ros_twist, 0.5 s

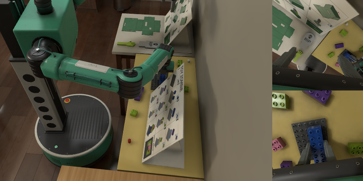R 633 -47 45, 2 7 -100, 100 -9 1, 31. L 664 272 325, -1 0 -100, 35 -94 0, 110. Camera 485 -1036 1061, 0 66 -75, 100 0 0

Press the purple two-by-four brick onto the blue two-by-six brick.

right_twist: {linear: {x: -0.001, y: 0.000, z: 0.009}, angular: {x: 0.00, y: 0.00, z: 0.00}}
right_gripper: {position: 0.052}
left_twist: {linear: {x: 0.000, y: 0.000, z: 0.000}, angular: {x: 0.00, y: 0.00, z: 0.00}}
left_gripper: {position: 0.110}
